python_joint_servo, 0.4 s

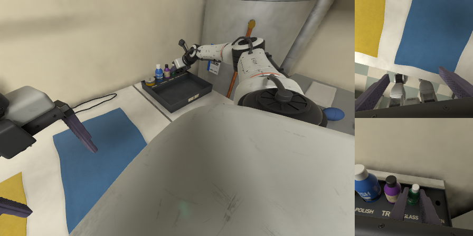R joints 82 82 -103 49 -56 26 -26, 518 -803 66, 70 -30 -65, -40 -92 0, 27. L joints 111 3 -88 90 -69 92 -92, 367 -64 201, 0 0 -100, 0 -100 0, 128. Torso joints 365. Base. Head -63 45. Camera 107 -72 476, 32 -62 -71, -89 -46 0
right.servo_j([1.431, 1.430, -1.804, 0.856, -0.982, 0.449, -0.451])
right.gripper.move(0.027)
left.servo_j([1.933, 0.045, -1.541, 1.573, -1.208, 1.613, -1.597])
left.gripper.move(0.128)
torso.move(0.365)
base.move(0.000, 0.000, 0.000)
head.move(-1.093, 0.792)

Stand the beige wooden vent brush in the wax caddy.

right.gripper.move(0.042)
